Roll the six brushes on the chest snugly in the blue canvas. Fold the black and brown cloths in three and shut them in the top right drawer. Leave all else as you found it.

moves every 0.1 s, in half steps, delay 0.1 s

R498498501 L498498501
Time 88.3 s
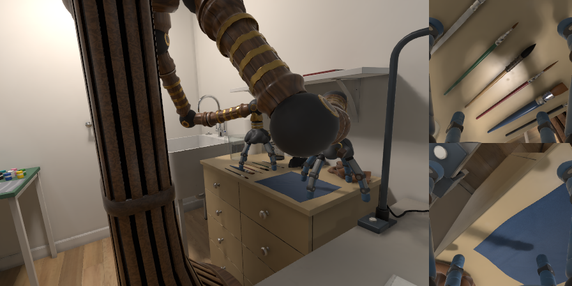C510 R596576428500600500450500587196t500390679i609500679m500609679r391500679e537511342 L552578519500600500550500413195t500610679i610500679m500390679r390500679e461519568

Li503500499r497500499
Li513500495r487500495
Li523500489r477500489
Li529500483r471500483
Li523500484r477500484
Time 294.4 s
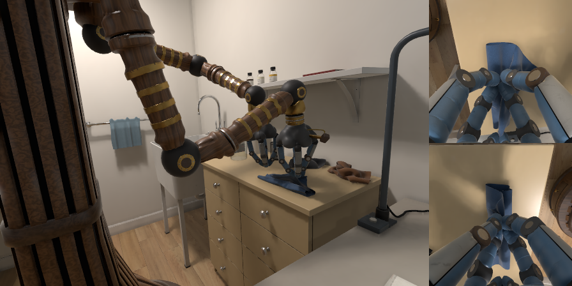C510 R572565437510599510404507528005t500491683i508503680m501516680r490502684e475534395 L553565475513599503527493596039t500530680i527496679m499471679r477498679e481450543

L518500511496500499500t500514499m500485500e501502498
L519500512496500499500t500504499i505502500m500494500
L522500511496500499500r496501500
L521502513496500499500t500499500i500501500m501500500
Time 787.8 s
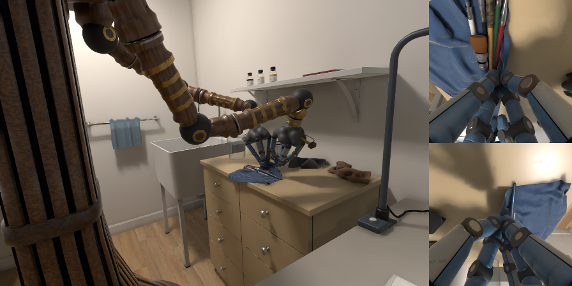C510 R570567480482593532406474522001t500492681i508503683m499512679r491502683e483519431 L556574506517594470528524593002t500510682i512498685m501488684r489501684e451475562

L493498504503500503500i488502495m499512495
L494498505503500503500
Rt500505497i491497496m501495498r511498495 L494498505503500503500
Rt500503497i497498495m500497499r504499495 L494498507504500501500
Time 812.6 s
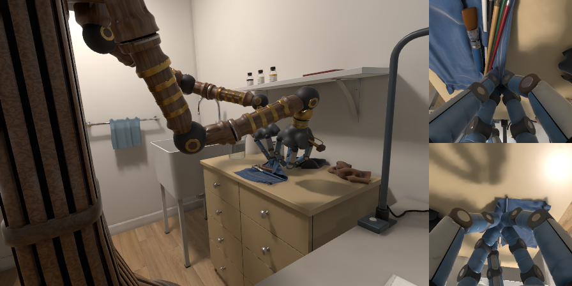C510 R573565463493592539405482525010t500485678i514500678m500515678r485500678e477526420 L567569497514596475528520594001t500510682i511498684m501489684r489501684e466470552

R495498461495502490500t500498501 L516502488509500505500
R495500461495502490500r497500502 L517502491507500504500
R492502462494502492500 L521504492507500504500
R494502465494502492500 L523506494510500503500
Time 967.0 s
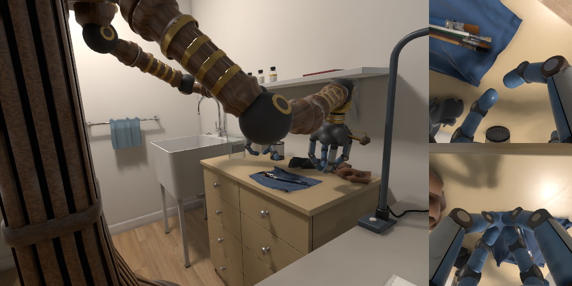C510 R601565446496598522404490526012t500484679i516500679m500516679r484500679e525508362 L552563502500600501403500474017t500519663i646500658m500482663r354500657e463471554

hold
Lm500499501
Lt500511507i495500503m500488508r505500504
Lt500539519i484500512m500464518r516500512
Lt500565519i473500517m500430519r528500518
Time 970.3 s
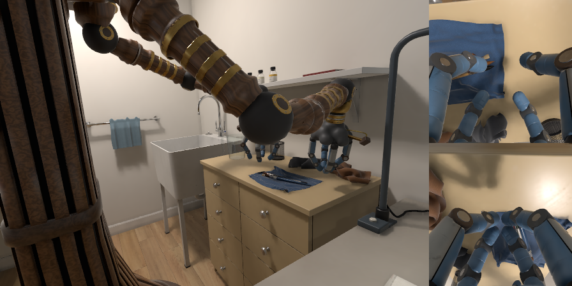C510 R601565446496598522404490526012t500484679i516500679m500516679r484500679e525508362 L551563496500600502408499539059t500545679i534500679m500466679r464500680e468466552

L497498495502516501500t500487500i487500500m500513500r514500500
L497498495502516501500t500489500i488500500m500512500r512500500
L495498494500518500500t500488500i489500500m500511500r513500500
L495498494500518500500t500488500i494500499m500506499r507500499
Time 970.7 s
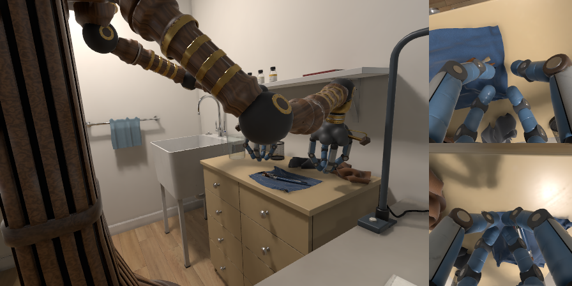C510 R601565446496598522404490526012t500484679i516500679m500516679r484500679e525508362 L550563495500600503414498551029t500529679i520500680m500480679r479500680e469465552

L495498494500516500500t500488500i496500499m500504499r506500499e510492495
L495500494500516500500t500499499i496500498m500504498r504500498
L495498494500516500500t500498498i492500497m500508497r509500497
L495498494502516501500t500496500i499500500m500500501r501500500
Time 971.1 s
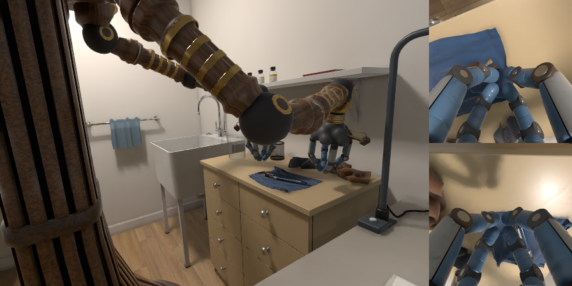C510 R601565446496598522404490526012t500484679i516500679m500516679r484500679e525509362 L550564494500600504420498560017t500521678i515500678m500485678r485500678e470464551

L495498494502518499500t500496499i499500499m500501499r502500499
L495498494501518498500t500495498i495500497m500505497r505500497
L497498497500516500500t500498501i502500501m500498501r497500501
L497500497500516500500t500499501i499500500m500502500r501500500
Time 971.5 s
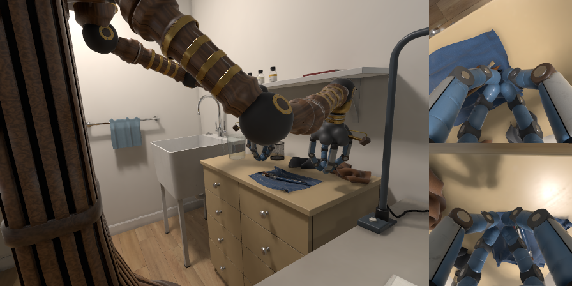C510 R601565446496598522404490526012t500484679i516500679m500516679r484500679e525509362 L550563492501600504429498570009t500516677i512501676m500488677r489500677e470463551

L495500494502516499500t500497499i495499498m500506498r505500498
L495500496502516499500t500499500i501499500m499500500r499500500
L495500496500518500500t500501501i504499502m500497501r496500502
L495498496500518500500e507492496
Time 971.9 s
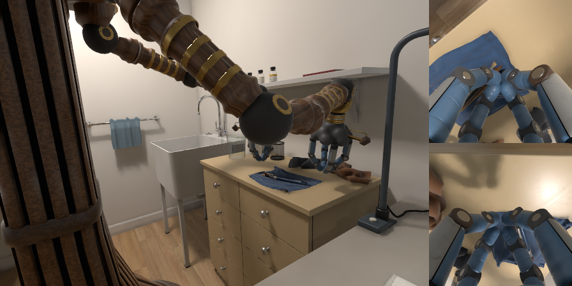C510 R601565446496598522404490526012t500484679i516500679m500516679r484500679e525509362 L550564491502600505438497579008t500515678i513500677m500487678r487500677e471463551

L495498494502516499500m500498501
L495500494501516498500
L495500496500516500500
L495500496502518501500
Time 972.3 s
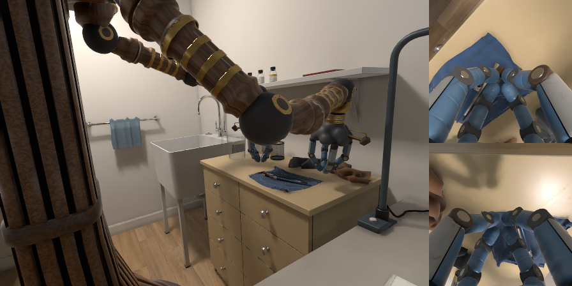C510 R601565446496598522404490526012t500484679i516500679m500516679r484500679e525509362 L549564490503600506449497586011t500516679i516500679m500485679r485500679e471461551

L495500496502518499500
L495500494501516498500
L495500494500516500500
L495502494500516500500
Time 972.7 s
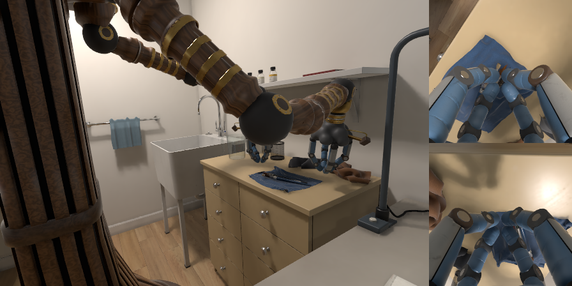C510 R601565446496598522404490526012t500484679i516500679m500516679r484500679e525509362 L549564489504600506462495592011t500516679i516500679m500485679r484500679e472460550

L495502494501516498500
L495500494502518499500
L495500494502518501500e509492492
L496502493500516500500
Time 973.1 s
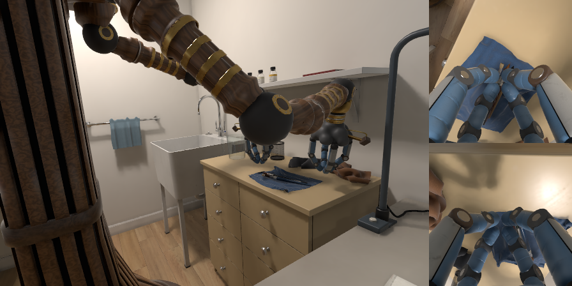C510 R601565446496598522404490526012t500484679i516500679m500516679r484500679e525508362 L548565488505600507473495596011t500516679i516500679m500485679r484500679e473459550

L496504493501516498500
L494504492501516498500
L494502492502518501500
L494502492502518501500
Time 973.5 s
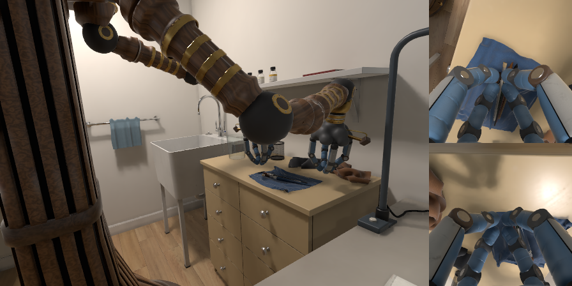C510 R601565446496598522404490526012t500484679i516500679m500516679r484500679e525508362 L548566486506600507485494599011t500516679i516500679m500485679r484500679e473459549

L496502491501516498500
L496502491501516498500
L495508490502516499500
L493516488502516499500e507502490
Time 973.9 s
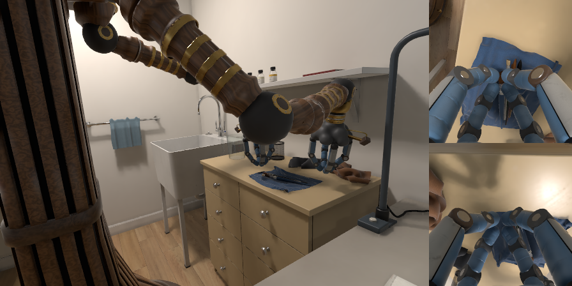C510 R600565446496598522404490526012t500484679i516500679m500516679r484500679e525508362 L548568484508599507500493600011t500516679i516500679m500485679r484500679e474459548

L494524484501518498500e511508484
L497530480501518498500e510514480
L496526484501512498500
hold
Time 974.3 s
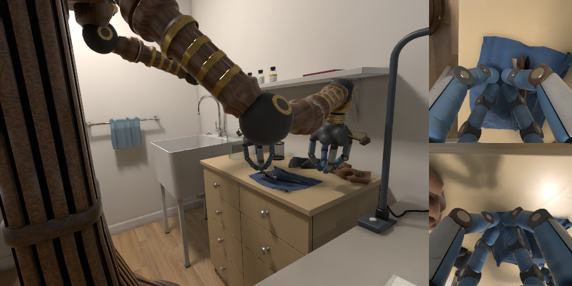C510 R601565446496598522404490526012t500484679i516500679m500516679r484500679e525508362 L547573480509599507511492599011t500516679i516500679m500485679r484500679e476461545

hold
L498498501500500500500
L498502501
L498504499
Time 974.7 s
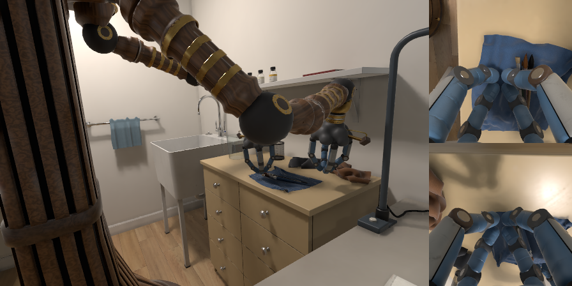C510 R600565446496598522404490526012t500484679i516500679m500516679r484500679e525508362 L547574480510599507512492599011t500516679i516500679m500485679r484500679e476461545

L496508499
L496510499
L498512501
L498512501
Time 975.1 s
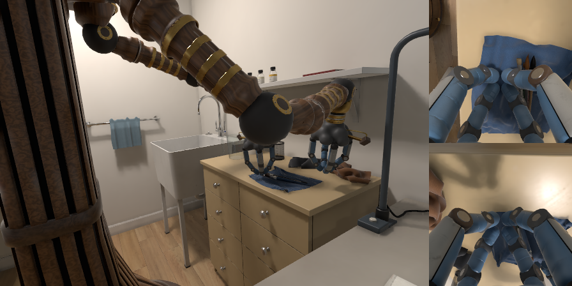C510 R601565446496598522404490526012t500484679i516500679m500516679r484500679e525508362 L547577480510599507512492599011t500516679i516500679m500485679r484500679e476463544

L498512501
L498512501
L498512501
L496512499
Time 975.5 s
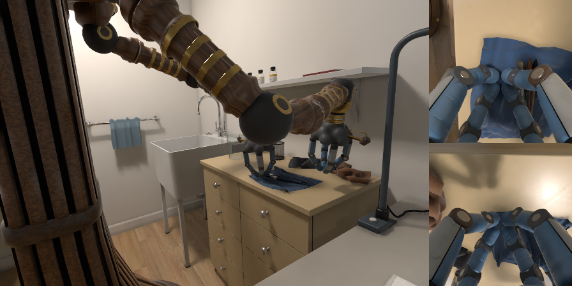C510 R601565446496598522404490526012t500484679i516500679m500516679r484500679e525508362 L547580480509599507512492599011t500516679i516500679m500485679r484500679e476465543

L496510499
L498506501
hold
Lm500499500
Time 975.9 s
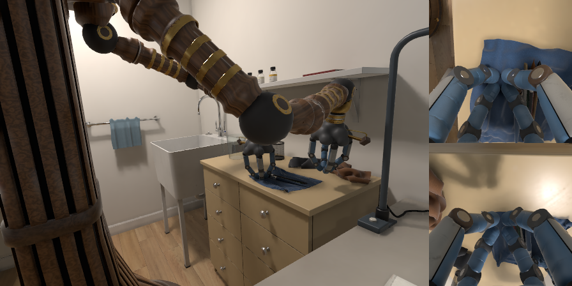C510 R600565446496598522404490526012t500484679i516500679m500516679r484500679e525508362 L547581479510599507512492599011t500516679i515500679m500485679r484500679e475466543

hold
Li500501500
Li501501501
Lm500499501
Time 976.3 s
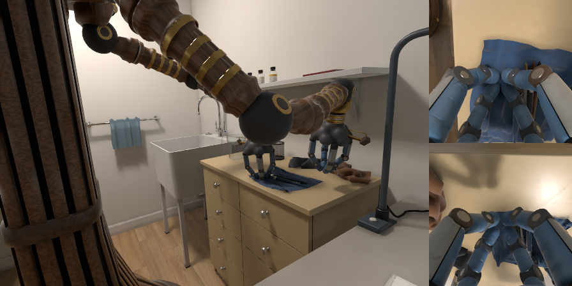C510 R600565446496598522404490526012t500484679i516500679m500516679r484500679e525508362 L547581480510599507512492599011t500516679i515500678m500485678r484500679e475466543

hold
hold
Lm500498501
hold
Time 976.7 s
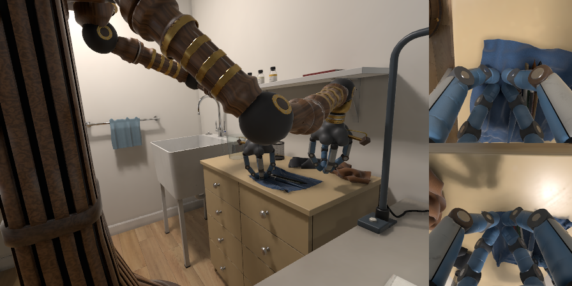C510 R600565446496598522404490526012t500484679i516500679m500516679r484500679e525508362 L547581480510599507512492599011t500516679i515500679m500485679r484500679e475466543

hold
Li502501501
hold
Lm499498501
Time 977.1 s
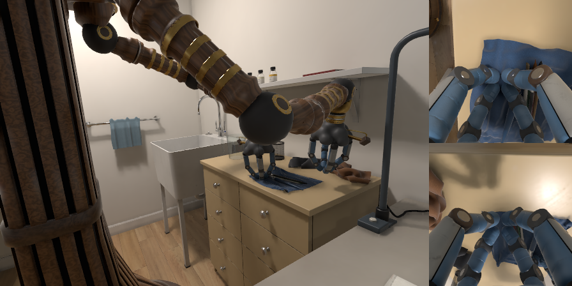C510 R600565446496598522404490526012t500484679i516500679m500516679r484500679e525508362 L547581480510599507512492599011t500516679i515500679m500485679r484500679e475466543

Li503501501
Lm499497501
hold
hold
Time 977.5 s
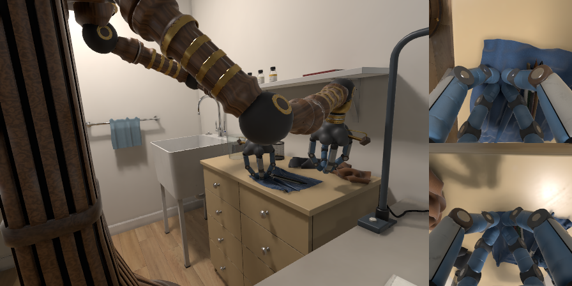C510 R600565446496598522404490526012t500484679i516500679m500516679r484500679e525508362 L547581480510599507512492599012t500516679i515500678m500485678r484500679e475466543

hold
Li503500502
Lt500505500i509500502m500492502r495500500
L499500502t500511500i516500502m500484502r489500500
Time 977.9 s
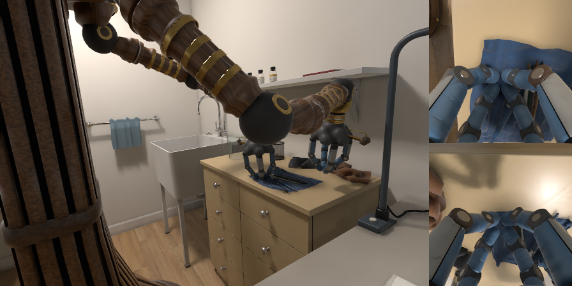C510 R600565446496598522404490526012t500484679i516500679m500516679r484500679e525508362 L547581480510599507512492599014t500517679i516500678m500484678r484500679e475466543

L501500502t500515500i524500501m500477501r484500500
L501500504t500516500i528500500m499472500r482500500
L501500504i525501500m499475500
Li519501500m499481500
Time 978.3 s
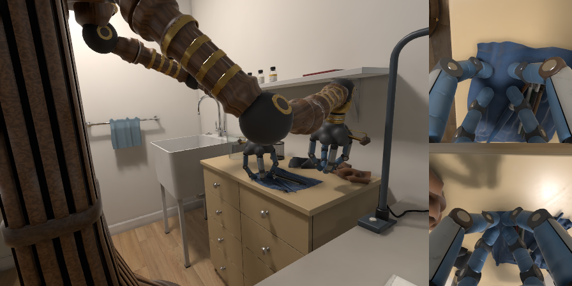C510 R601565446496598522404490526012t500484679i516500679m500516679r484500679e525508362 L548581480510599507512492599055t500535679i540500677m500460677r466500678e476466543

L499500504i512501501
L501500504i506501502m500494502
L501500504i502501502m500499502
L501500504i499501502m500502502
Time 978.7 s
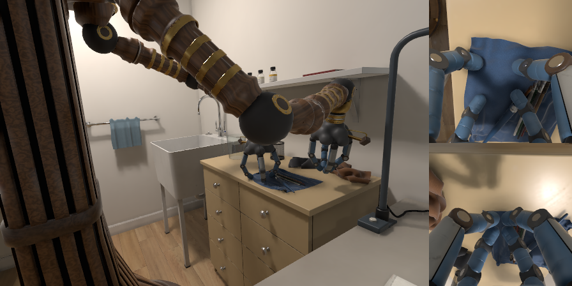C510 R600565446496598522404490526012t500484679i516500679m500516679r484500679e525508362 L549581481509599507512492599065t500537679i548500678m500452678r463500679e476466543

L501502504i497501502m499504502
L503502505i495501502m499506502
L503502505i494500502m499507501
L502502507i494500501m499507500
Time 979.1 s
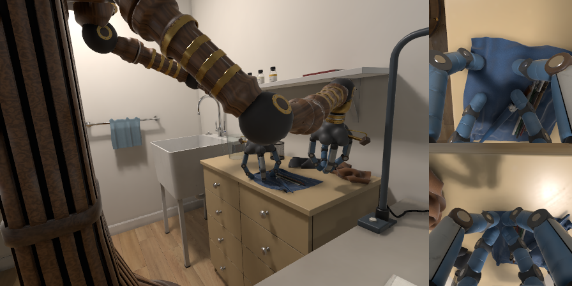C510 R600565446496598522404490526012t500484679i516500679m500516679r484500679e525508362 L549580481509599507512492599060t500537679i543501680m500457680r463500679e476465543

Li494500500m499506500
L501502504i496500500m500505500
L501502504i497500500m500504500
Lm500503500
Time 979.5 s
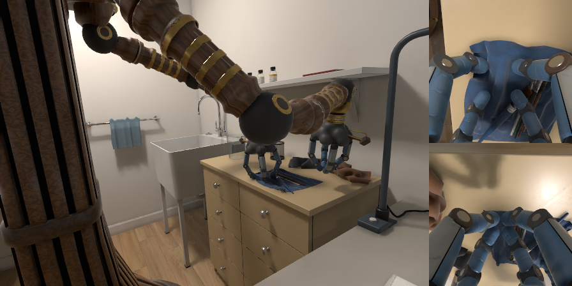C510 R601565446496598522404490526012t500484679i516500679m500516679r484500679e525508362 L550580482509599507512492599053t500537679i536500679m500464679r463500679e476465543

hold
hold
hold
hold
R499498502t500497500i503500500m500503500r497500500 L498492501t500498500i497500500m501504499r502500500
